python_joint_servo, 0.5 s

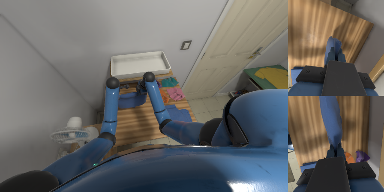R joints -8 16 108 16 -110 -76, 541 -89 1055, 20 28 -94, 98 -1 21, 11. L joints -20 21 104 -11 -115 105, 543 89 1056, 20 11 -97, 98 -1 20, 12. Torso joints 787. Base. Camera 99 -15 1700, 53 -14 -84, -26 -97 0
right.servo_j([-0.146, 0.288, 1.892, 0.272, -1.917, -1.320])
right.gripper.move(0.011)
left.servo_j([-0.352, 0.358, 1.817, -0.195, -2.011, 1.829])
left.gripper.move(0.012)
torso.move(0.787)
base.move(0.000, 0.000, 0.000)

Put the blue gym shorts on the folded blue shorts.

right.servo_j([-0.146, 0.287, 1.894, 0.272, -1.918, -1.323])
right.gripper.move(0.007)
left.servo_j([-0.353, 0.358, 1.820, -0.195, -2.012, 1.830])
left.gripper.move(0.008)
base.move(-0.012, -0.058, -0.012)
